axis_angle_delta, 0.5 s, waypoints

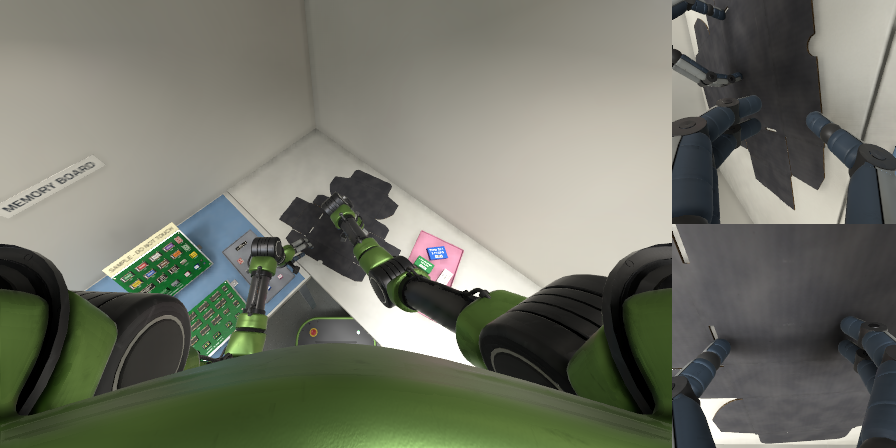R 528 -70 19, 18 -4 -98, 42 90 4, 100, tips 0 -59 145, 12 58 147, -12 58 146. L 425 122 60, 46 -57 -68, -43 53 -73, 41, tips 0 29 146, 12 -28 147, -12 -28 147. Base. Head 0 63. Camera 93 0 938, 45 0 -89, 0 -100 0

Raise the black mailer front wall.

right position: -0.1 0.0 -0.6; rotation: -0.93 0.37 0.02 1.3; gripper: 10.1; thumb: 0.0 -0.1 0.1; index: 0.0 0.1 0.1; middle: 0.0 0.0 0.0
left position: 0.6 -0.3 -2.8; rotation: 0.58 0.54 0.61 0.2; gripper: 4.0; thumb: 0.0 0.0 0.0; index: 0.0 0.0 0.0; middle: 0.0 0.0 0.0
base: 0.0 0.0 0.0
head: 0.2 0.0
